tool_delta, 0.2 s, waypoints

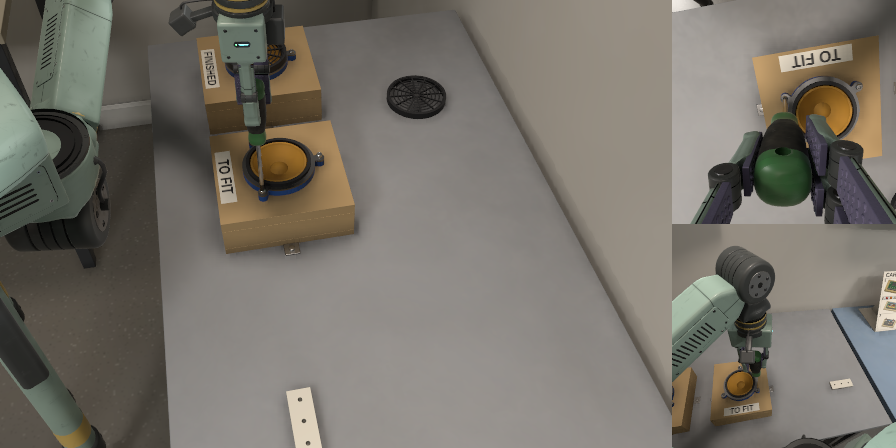R -107 616 719, 0 100 0, -3 0 100, 31. Base. Camera 873, 0 77 64, 100 0 0

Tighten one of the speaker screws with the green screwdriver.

R500500501500500499487 B500500500
